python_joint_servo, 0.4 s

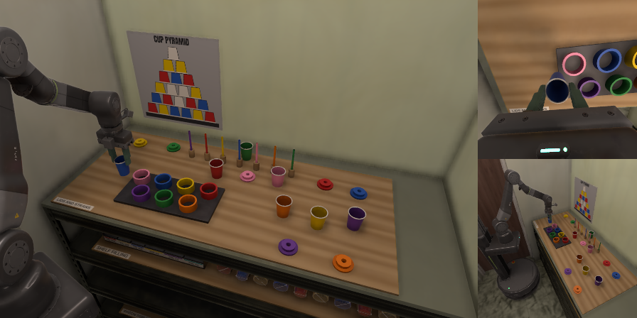R joints -29 39 86 1 54 11, 527 187 126, 0 1 -100, 29 -96 -1, 45. Torso joints 475. Base. Camera 9 -699 826, 65 47 -60, 58 -82 -1
arm.servo_j([-0.506, 0.685, 1.503, 0.010, 0.951, 0.201])
arm.gripper.move(0.045)
torso.move(0.475)
base.move(0.000, 0.000, 0.000)

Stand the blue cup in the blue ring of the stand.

arm.servo_j([-0.313, 0.735, 1.427, 0.005, 0.977, 0.011])
arm.gripper.move(0.044)
